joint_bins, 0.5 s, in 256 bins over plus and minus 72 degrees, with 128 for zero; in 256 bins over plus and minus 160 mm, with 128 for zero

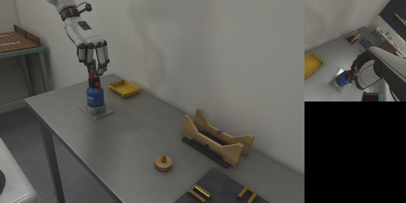R joints -37 19 94 -65 105 92, 538 200 178, -1 0 -100, 15 -99 0, 26, tips 26 41 176, 33 87 177, 7 89 177, -14 61 79, -31 59 72. Torso joints 516. Base. Camera 103 -529 525, 63 60 -50, 71 -70 5

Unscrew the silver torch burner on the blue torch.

134 96 168 141 47 85 20 127 128 128 128 128 128 128 128 128 128 128 128 128 128 128 128 128 128 128
